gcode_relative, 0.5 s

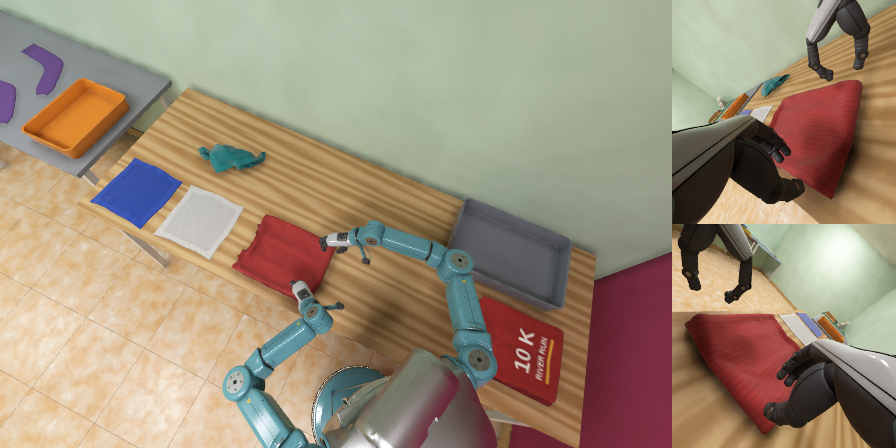R 623 -120 103, 8 10 -99, 62 77 12, 36, tips 15 21 124, 22 72 125, 4 73 125. L 518 57 103, 12 1 -99, -99 -7 -12, 37, tips 15 -21 124, 21 -72 125, 4 -73 125. Base. Camera 243 175 1296, 35 -27 -90, -47 -88 8

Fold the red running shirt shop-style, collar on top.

T1 G91 G1 X12.8 Y-2.8 Z-20.2 A2.1 B-1.5 C0.0 S36.4
T2 G91 G1 X3.7 Y-17.4 Z-20.2 A0.2 B-2.9 C13.2 S36.4
